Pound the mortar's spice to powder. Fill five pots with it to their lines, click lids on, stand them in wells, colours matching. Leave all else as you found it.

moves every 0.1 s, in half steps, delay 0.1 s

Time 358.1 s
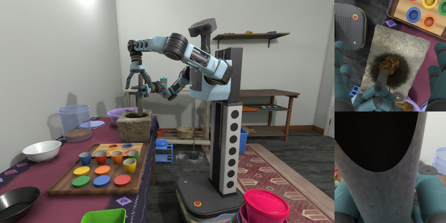C514 R445533513433505426426500567000t519512614i519483584m481479581r481510605e506551623 L460523492507598480407500464112t519566631i519434631m481434631r481566631e510478449

Re493490504
Re491490505
R504496499e489490506
R498578507503502497500e535524505
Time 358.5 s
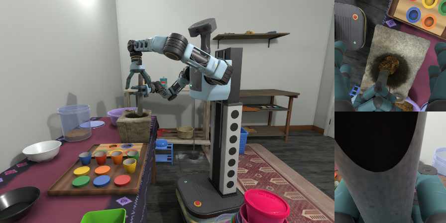C514 R445533513433504426426500567000t519512614i519483584m481479581r481510605e506552623 L460523492508598480407500464112t519566631i519434631m481434631r481566631e510478449

R490706520e611578485
R490692528505500496500e599562495
R486514528m500496503e495472529
R482394523e419410547
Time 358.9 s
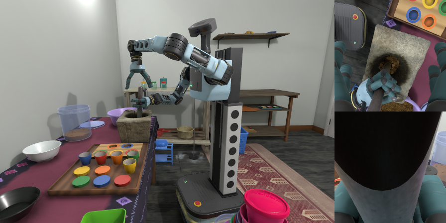C514 R442553516433503426426500567000t519512614i519483584m481479582r481509606e518560622 L460522492507598481407500464112t519566631i519434631m481434631r481566631e510478449

R468498519m500497503r500509488e468472519
R468612512r500509488e525530479
R473538500m500498504e485498492
R476384491m500498505e420434511
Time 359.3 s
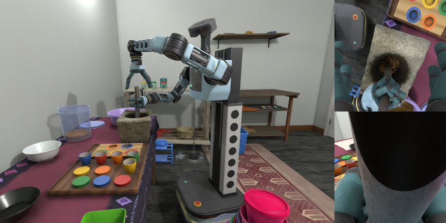C514 R436555518433504426426500567000t519512614i519483584m481479582r481509606e515558623 L460522492507598480407500464112t519566631i519434631m481434631r481566631e510478449

R474450483i500494499r500509488e449476493
R474596477e518550446
R486564469i500494500m500498505e503536457
R497408463i500495501e436464485
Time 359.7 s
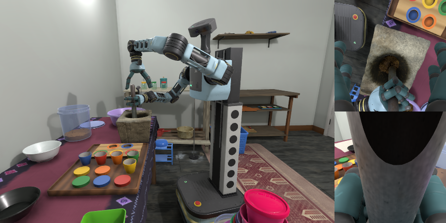C514 R431555515433505426426500567000t519512614i519483584m481479581r481509605e512560618 L460523492507598480407500464112t519566631i519434631m481434631r481566631e510478449

R504444459i500494499m500499506e452480482
R505586456r500509488e523544446
R517562461i500495500e516534463
R529408467i500495501e449468493
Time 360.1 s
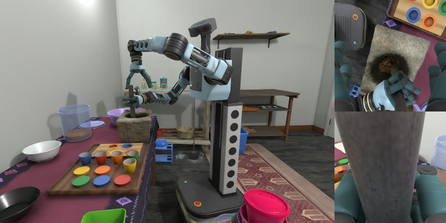C514 R431556508432505426426500568000t519512614i519483584m481480581r481510605e510562612 L460523492507598480407500464112t519566631i519434631m481434631r481566631e510478449

R538442473i500494499m500499506r500509488e475486500
R543586476502500499500e555546470
R544562486i500494500m500498505e541532491
R547404497i500495501m500497504e464466518
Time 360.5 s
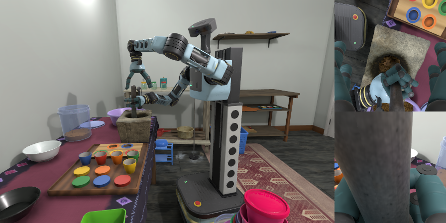C514 R437556504432505427426500568000t519512614i519483584m481480581r481511604e512564610 L460522492507598480407500464112t519566631i519434631m481434631r481566631e510478449

R543444509i500494499m500498504r500508488e486478530
R544586513i500494500m500497504e571530506
R539560523i500495501m500497503e548514526
R533402531i500496501m500496503e463448548
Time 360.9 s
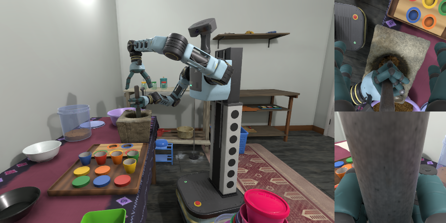C514 R443556506432505427426500568000t519512614i519483584m481480581r481511604e516565613 L460523492507598480407500464112t519566631i519434631m481434631r481566631e510478449

R522440537m500496502e479458553
R516586537m500495501e563514520
R508578537e547506529
R498408534m500495500e447432551
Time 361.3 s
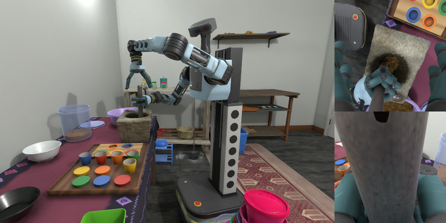C514 R445555512433504426426500567000t519512614i519483584m481479582r481510605e520563618 L460523492507598481407500464112t519566631i519434631m481434631r481566631e510478449

R487420538m500495500r500509488e444432554
R480568536m500495501r500509488e525502511
R479610528e540522500
R480470515m500496502e462460520
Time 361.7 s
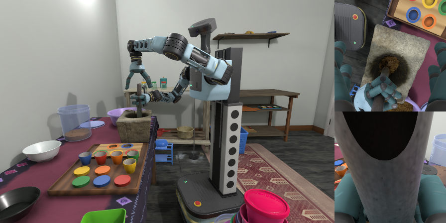C514 R441554517433503426426500567000t519512614i519483584m481479582r481509606e519560622 L460523492507598480407500464112t519566631i519434631m481434631r481566631e510478449

R476382510m500497503r500509488e409412538
R462496506i500495501m500497504r500509488e464478505
R466612500i500496501m500498505r500509488e519536469
R475536487e482504483
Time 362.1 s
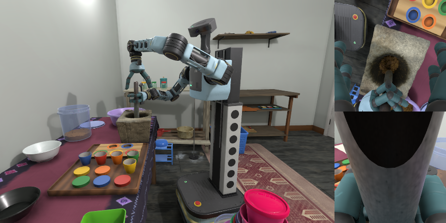C514 R435553518432505427427501568000t519512614i519483584m481479581r481509606e514557623 L459523492508598480407500464112t519566631i519434631m481434631r481566631e510478449

R484384478i500495501m500499506e417436504
R482446470i500494499m500500507e448476487
R483594466e520550443
R496564461i500494500m500500507r500509488e505536456
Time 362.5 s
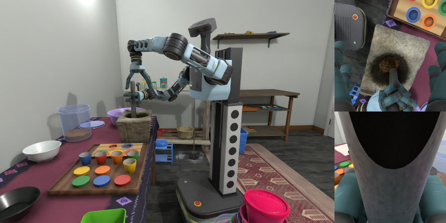C514 R431550514432505426426500568000t519512614i519483584m481479581r481510605e509557619 L459523492508598480407500464112t519566631i519434631m481434631r481566631e510478449

R511410461i500495501e439462486
R518444458i500494499e460482486
R521586460m500499507r500509488e535548453
R531562467i500494500m500499506e524536471
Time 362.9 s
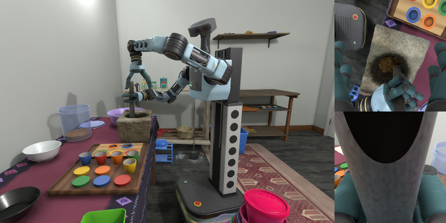C514 R432550507432505426426500568000t519512614i519483584m481480581r481511605e507559614 L460523492507598480407500464112t519566631i519434631m481434631r481566631e510478449

R539408479m500498505e457468503
R544444486i500494499r500508488e480482511
R545586490m500498504e562542484
R546560500i500494500m500497504e544526505
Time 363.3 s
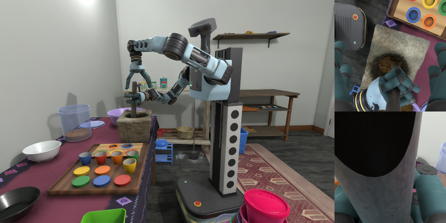C514 R437551505432505427427500568000t519512614i519483584m481480581r481511604e509561612 L459523492508598480407500464112t519566631i519434631m481434631r481566631e510478449

R544384511i500495501m500496503e455454531
R534318514i500496501m500496502e412418541
R524354509m500495501e425432528
Re463462514
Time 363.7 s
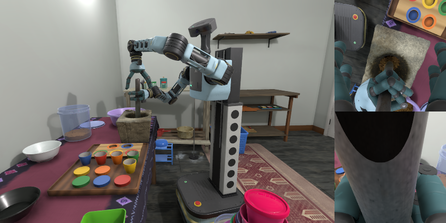C514 R442536506432505427427500568000t519512614i519483584m481480581r481511604e504556616 L459523492508598480407500464112t519566631i519434631m481434631r481566631e510478449

Rm500495500
R506486498m500495500
hold
hold
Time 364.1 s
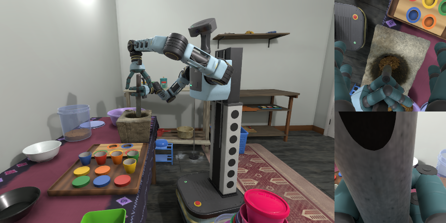C514 R443533506432504427426500568000t519512614i519483584m481480581r481510604e503554616 L459523492508598480407500464112t519566631i519434631m481434631r481566631e510478449

Rm500495500
R506556504e527518506
R512686511503500497500e609572494
R519694521m500495501e616568502
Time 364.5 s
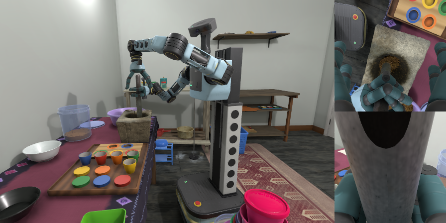C514 R443542507432504427426500568000t519512614i519483584m481479581r481510604e508559616 L460523492507598481407500464112t519566631i519434631m481434631r481566631e510477449

R519510532e514486537
R517406539505500496500e451434558
R504516539e512482536
R501614535m500496502e561520514
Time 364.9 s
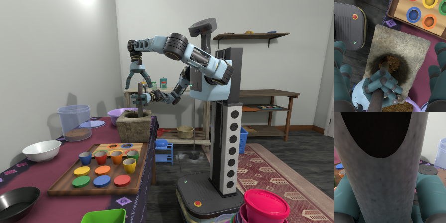C514 R444546512432504426426500568000t519512614i519483584m481479581r481510605e513558621 L460523492508598480407500464112t519566631i519434631m481434631r481566631e510478449

R491510530e498474532
R486384528m500497503e422412550
R473472528m500497503r500509488e462458533
R472610524r500509488e534526487
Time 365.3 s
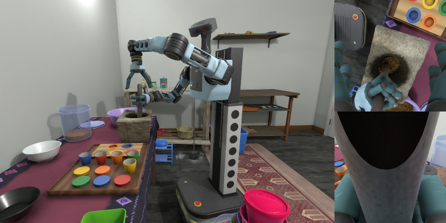C514 R441544517432504426426500568000t519512614i519483584m481479581r481509605e512554625 L459523492508598481407500464112t519566631i519434631m481434631r481566631e510478449

R474570510m500498504e508510493
R477400499m500498505e426432518
R474414492i500494500m500498505r500509488e426444513
R466564486i500494499e501528464
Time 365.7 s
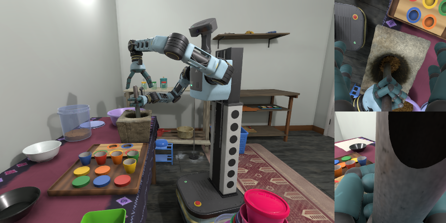C514 R435544518432504427426500568000t519512614i519483584m481479581r481509606e510553624 L459523492508598480407500464112t519566631i519434631m481434631r481566631e510478449

R476600478r500509488e516544457
R486446471i500495501e445472486
R495402464i500494500m500499506e425450497
R493538458i500494499e495526458
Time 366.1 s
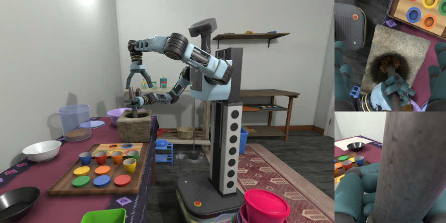C514 R431545513432504426426500568000t519512614i519483584m481479581r481510605e506555619 L460523492507598480407500464112t519566631i519434631m481434631r481566631e510478449

R506598460e525548452
R517458463i500495501e465486482
R529406467i500494500m500499506r500509488e448462500
R531536467i500494499m500498505e521528472
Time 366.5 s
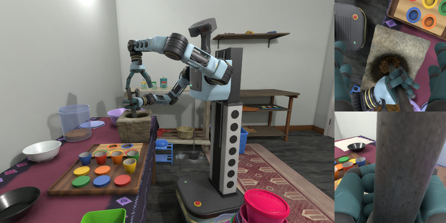C514 R432546507432504426426500568000t519512614i519483584m481480581r481510605e504557614 L459523492508598480407500464112t519566631i519434631m481434631r481566631e510478449

R540596474e550550473
R542456487i500495501m500497504e484488503
R546408498i500494499r500508488e462460525
R542540501m500498504e541520504
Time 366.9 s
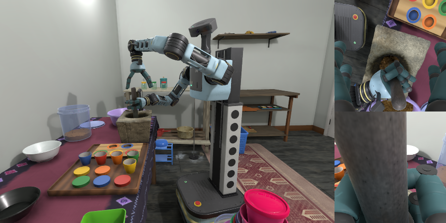C514 R437546504432504427427500568000t519512614i519483584m481480581r481511604e506559613 L460523492508598480407500464112t519566631i519434631m481434631r481566631e510478449

R545596511i500494500m500497504e568536508
R538454521i500495501m500497503e490474533
R534404529i500496501e462446552
R523526532m500496502e535500531
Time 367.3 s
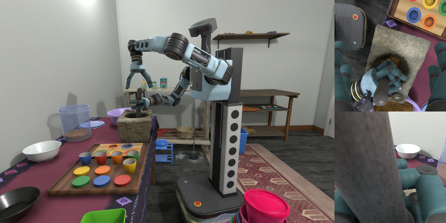C514 R443546507432504427427500568000t519512614i519483584m481480581r481511604e510559616 L460523492507598481407500464112t519566631i519434631m481434631r481566631e510478449

R522608535e572524521
R508482537m500495501e495466544
R502390539e441420557
R487490538m500495501e493470536
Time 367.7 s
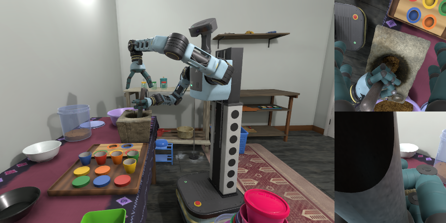C514 R444547513432504427426500568000t519512614i519483584m481479581r481510605e513557622 L460523492507598481407500464112t519566631i519434631m481434631r481566631e510478449

R488618533e566534496
R483544524m500496502e520504510
R480384517e427422534
R468442517m500497503r500509488e442446529
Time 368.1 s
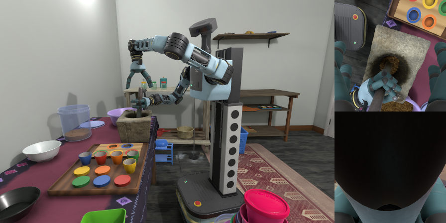C514 R441551516432504427427501568000t519512614i519483584m481479581r481509606e515557623 L460522491507598481407500464112t519566631i519434631m481434631r481566631e510478449

R464588514r500509488e515522482
R471588501m500498505e510526480
R477424488e438454503
R481404479i500494500m500499506e425450503
